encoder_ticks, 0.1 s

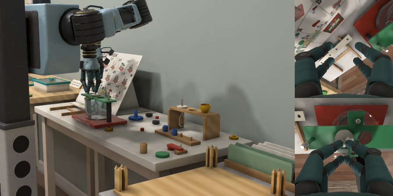R joints 101 -7 -107 91 -80 73 17, 341 117 139, 1 -1 -100, -20 -98 1, 2, tips 18 -8 132, 19 10 131, -19 6 130, -19 -6 130. L joints 107 56 -112 109 -84 79 -95, 458 237 171, 0 0 -100, -82 -57 0, 41, tips 18 29 131, 19 -28 131, -19 -29 131, -19 29 131. Torso joints 718. Base. Camera -755 -1329 430, 69 70 -18, 71 -70 0
3196,1966,836,3087,1142,2876,2243,2,18,-8,132,19,10,131,-19,6,130,-19,-6,130,3262,2682,772,3283,1092,2949,966,41,18,29,131,19,-28,131,-19,-29,131,-19,29,131,718,0,0,2048

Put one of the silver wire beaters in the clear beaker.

3206,1971,848,3091,1151,2886,2242,4,18,-10,132,19,12,131,-19,8,130,-19,-8,130,3262,2682,772,3283,1092,2949,967,41,18,29,132,19,-29,131,-19,-29,131,-19,29,131,718,0,0,2048
